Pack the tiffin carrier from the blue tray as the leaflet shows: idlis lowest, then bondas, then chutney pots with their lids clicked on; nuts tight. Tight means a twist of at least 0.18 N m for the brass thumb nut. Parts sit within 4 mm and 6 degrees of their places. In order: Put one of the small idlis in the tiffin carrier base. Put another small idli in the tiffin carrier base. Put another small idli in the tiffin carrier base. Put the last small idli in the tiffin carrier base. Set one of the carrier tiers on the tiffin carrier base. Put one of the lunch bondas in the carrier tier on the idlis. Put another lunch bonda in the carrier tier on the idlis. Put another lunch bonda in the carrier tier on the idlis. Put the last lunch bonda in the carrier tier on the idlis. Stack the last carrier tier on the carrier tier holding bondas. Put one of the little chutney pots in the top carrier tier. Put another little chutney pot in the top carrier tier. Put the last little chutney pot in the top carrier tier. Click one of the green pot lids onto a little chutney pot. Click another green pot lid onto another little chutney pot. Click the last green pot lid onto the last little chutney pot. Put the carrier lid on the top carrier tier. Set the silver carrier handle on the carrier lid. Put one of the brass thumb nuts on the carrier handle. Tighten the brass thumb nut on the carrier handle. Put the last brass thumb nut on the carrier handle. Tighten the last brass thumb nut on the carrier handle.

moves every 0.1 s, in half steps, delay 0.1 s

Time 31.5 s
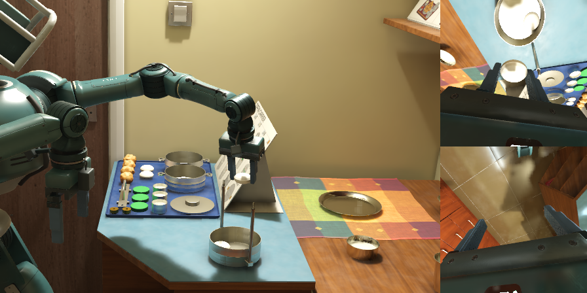C518 R434637522500600500517500599110e383593468 L522651637510597523408501539047e459594673

hold
L500520500
L500546498
L500574498e507530495
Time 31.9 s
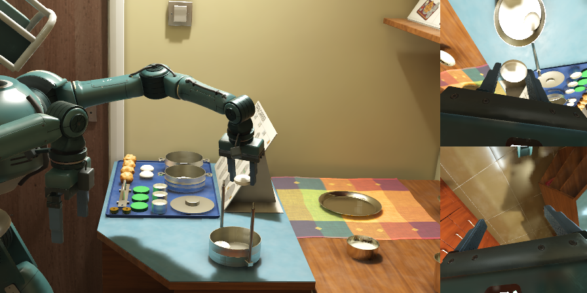C518 R434637522500600500517500599110e383593468 L522655637510597523408501538047e460596673

L502588498e507536493
L500596498e507544493
L500594500e505546493
L500594500e505542487
